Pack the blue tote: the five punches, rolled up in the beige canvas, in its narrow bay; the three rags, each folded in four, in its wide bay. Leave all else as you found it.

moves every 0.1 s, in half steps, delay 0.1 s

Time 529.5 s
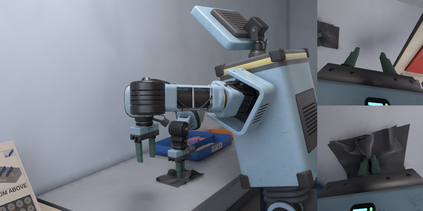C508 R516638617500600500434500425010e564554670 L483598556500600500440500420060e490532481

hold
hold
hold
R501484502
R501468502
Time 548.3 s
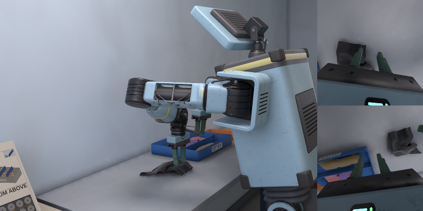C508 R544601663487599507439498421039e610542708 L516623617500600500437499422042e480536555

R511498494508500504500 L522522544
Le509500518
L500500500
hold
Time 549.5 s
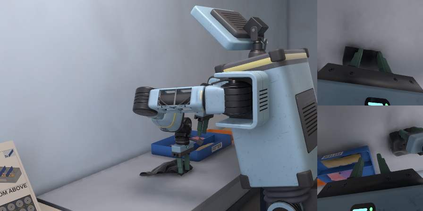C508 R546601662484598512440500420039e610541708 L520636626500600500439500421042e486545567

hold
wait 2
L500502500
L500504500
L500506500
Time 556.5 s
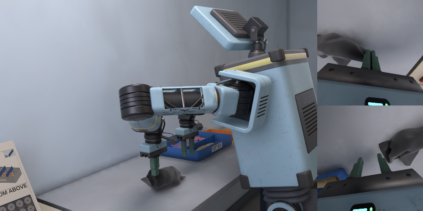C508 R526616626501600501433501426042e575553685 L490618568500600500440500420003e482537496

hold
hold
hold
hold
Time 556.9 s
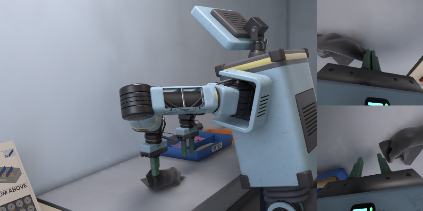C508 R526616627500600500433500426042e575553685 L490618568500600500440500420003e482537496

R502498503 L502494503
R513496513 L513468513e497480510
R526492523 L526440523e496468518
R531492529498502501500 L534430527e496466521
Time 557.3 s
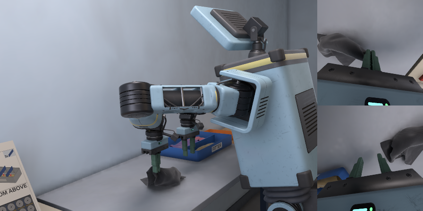C508 R528615628500600500433500426042e576553686 L492613570500600500440500420003e481535497

R529492528 L537432527e496466524
R529494523 L535438526
R526492520 L534440527
R525492519 L537444527502502499500
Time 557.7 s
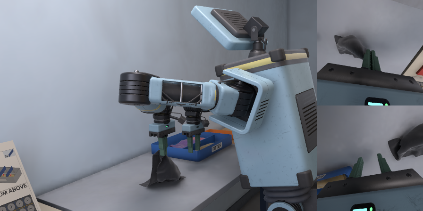C508 R535614634499600500432499427042e583552693 L499598576500600500440500420003e481528502

R524494517 L541450526
R525494516 L544452527
R524494514 L544454527e502462544
R523494513e518488514 L544458527e503460546
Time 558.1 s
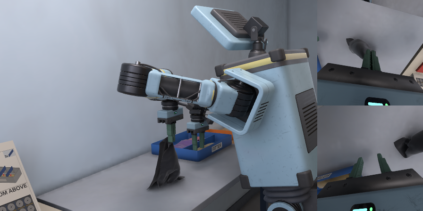C508 R540612638499600500432499427042e588551697 L508587581500600500440500420003e480521510

R521494511 L547460527e506462546
R521494507 L548462526
R519496505 L547468524
R512498503 L530482515
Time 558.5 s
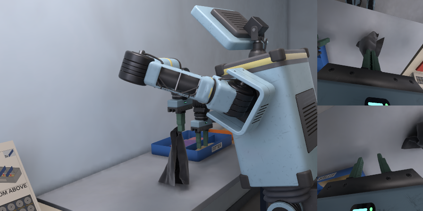C508 R545611640499600500432499427042e592549699 L519578587500600500440500420003e481512520

hold
hold
hold
hold
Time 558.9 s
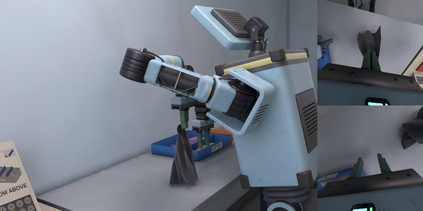C508 R546611640500600500432500427042e593549700 L521577588500600500440500420003e482510523

hold
hold
hold
hold
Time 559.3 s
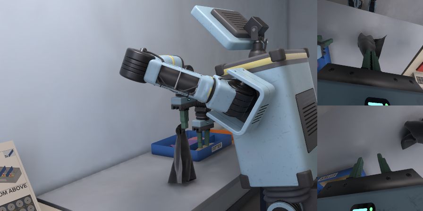C508 R546611640500600500432500427042e593549700 L521577588500600500440500420003e482510523

hold
hold
hold
hold
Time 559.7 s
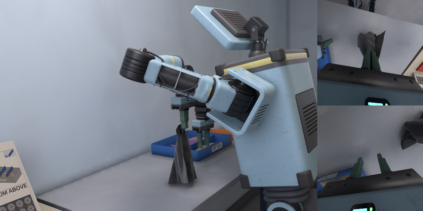C508 R546611640500600500432500427042e593549700 L521577588500600500440500420003e482510523

hold
hold
hold
hold
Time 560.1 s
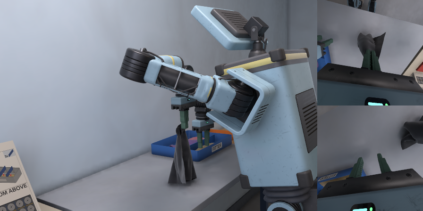C508 R546611640500600500432500427042e593549700 L521577588500600500440500420003e482510523

hold
hold
hold
hold
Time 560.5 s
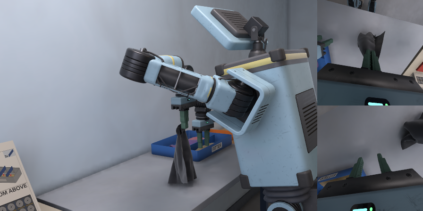C508 R546611640500600500432500427042e593549700 L521577588500600500440500420003e482510523

hold
hold
hold
hold
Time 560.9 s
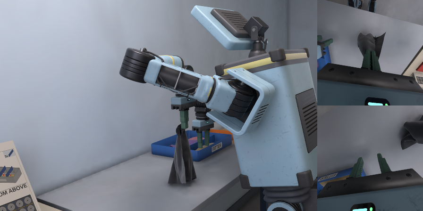C508 R546611640500600500432500427042e593549700 L521577588500600500440500420003e482510523

hold
hold
hold
hold
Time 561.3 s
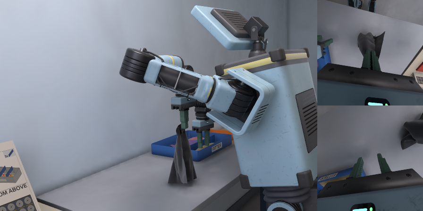C508 R546611640500600500432500427042e593549700 L521577588500600500440500420003e482510523

hold
hold
hold
hold
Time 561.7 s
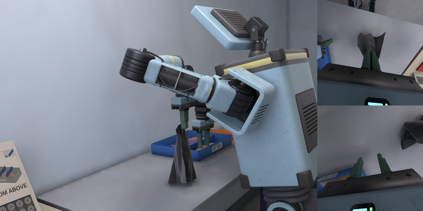C508 R546611640500600500432500427042e593549700 L521577588500600500440500420003e482510523

hold
hold
hold
hold
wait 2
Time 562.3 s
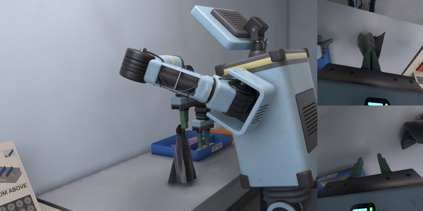C508 R546611640500600500432500427042e593549700 L521577588500600500440500420003e482510523

hold
hold
hold
L496460508500496500500
L493422513500494500500
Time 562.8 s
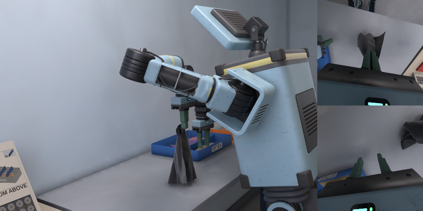C508 R546611640500600500432500427042e593549700 L521576588500600500440500420003e482510523

L491408517498492501500e520456500
L490414520497492500500e519458505
L489420524499492498500e517464509
L487428526500492500500
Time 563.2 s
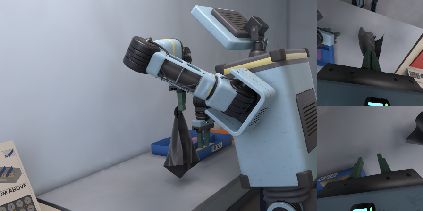C508 R546611640500600500432500427042e593548700 L519557593500600500445500417003e485502523

L485436527500492500500
L485448530500492500500
L484466531500492500500
L483478534501490502500
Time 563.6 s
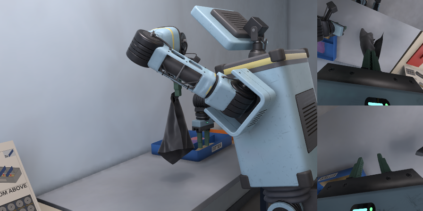C508 R546611640500600500432500427042e593549700 L516544599501600500450500413003e488497527

L480490536501484502500
L479498537498476501500e509488528
L477502541500472500500
L478500546500470500500
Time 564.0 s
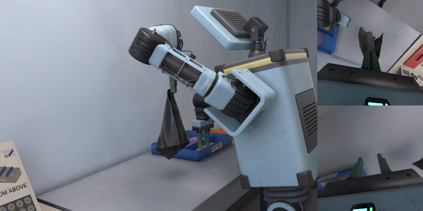C508 R546611640500600500432500427042e593549700 L511542607500600499463499407003e490495533

L476502550500472500500
L471502554501472502500
L471500556501472502500
L470500559500470500500
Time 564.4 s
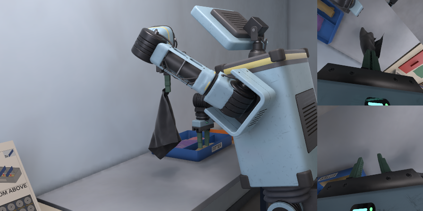C508 R546611640500600500432500427042e593549700 L505542618500600499483499401003e491495542

L468500563500470500500e516502556
L465502566501472502500e520502561
L464500567501472502500e523504561
L466500563501474502500
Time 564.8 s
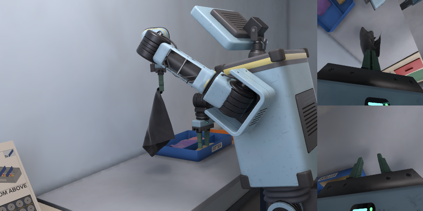C508 R546611640500600500432500427042e593549700 L498542632500600499505499400003e495496554

L480500539501484502500
L494500515
hold
L500500497
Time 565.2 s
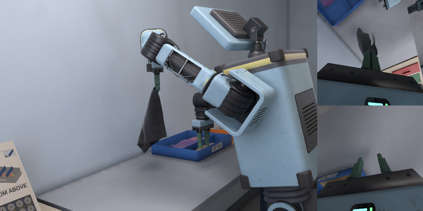C508 R546610640500600500432500427042e593549700 L495542639500600500515500401003e498497563

hold
hold
hold
hold
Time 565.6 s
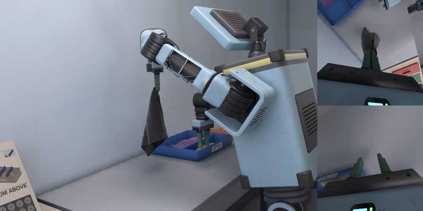C508 R546611640500600500432500427042e593549700 L495542639500600500515500401003e498497563

hold
hold
hold
hold
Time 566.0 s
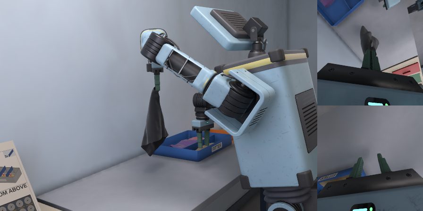C508 R546611640500600500432500427042e593549700 L495542638500600500515500401003e498497563

hold
hold
hold
hold
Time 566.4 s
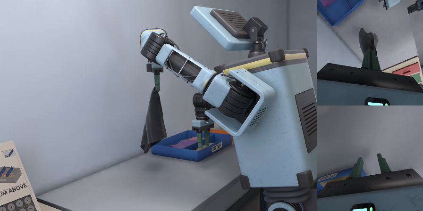C508 R546611640500600500432500427042e593549700 L495542638500600500515500401003e498497563

hold
hold
hold
hold
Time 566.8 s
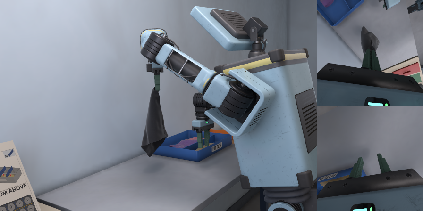C508 R546611640500600500432500427042e593549700 L495542638500600500515500401003e498497563

hold
hold
hold
hold
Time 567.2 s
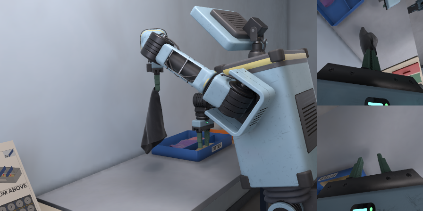C508 R546611640500600500432500427042e593549700 L495542638500600500515500401003e498497563

hold
hold
hold
hold
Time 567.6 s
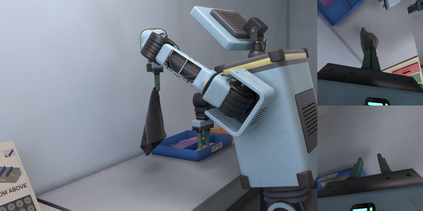C508 R546611640500600500432500427042e593549700 L495542638500600500515500401003e498497563

hold
hold
hold
hold
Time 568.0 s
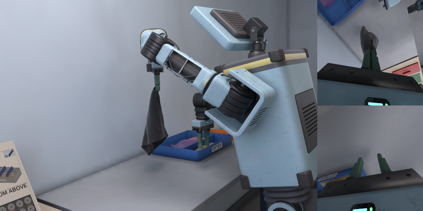C508 R546611640500600500432500427042e593549700 L495542638500600500515500401003e498497563

hold
hold
hold
hold
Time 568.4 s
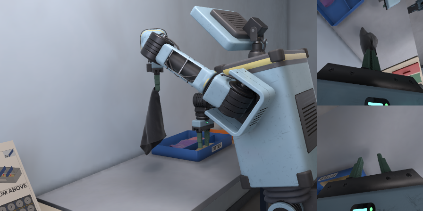C508 R546611640500600500432500427042e593549700 L495542638500600500515500401003e498497563

hold
hold
hold
hold
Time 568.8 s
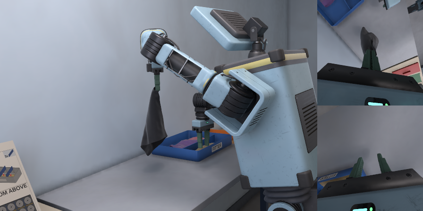C508 R546611640500600500432500427042e593549700 L495542638500600500515500401003e498497563

hold
hold
hold
hold
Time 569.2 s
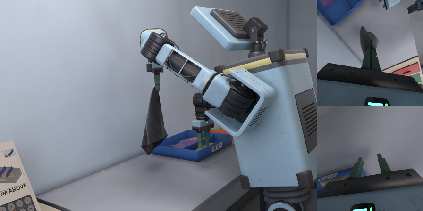C508 R546611640500600500432500427042e593549700 L495542638500600500515500401003e498497563

hold
hold
hold
hold
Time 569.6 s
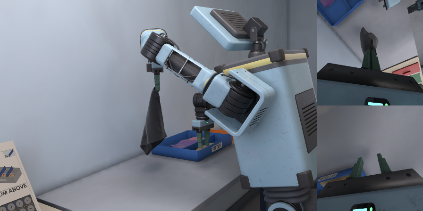C508 R546611640500600500432500427042e593549700 L495542638500600500515500401003e498497563

hold
hold
hold
hold
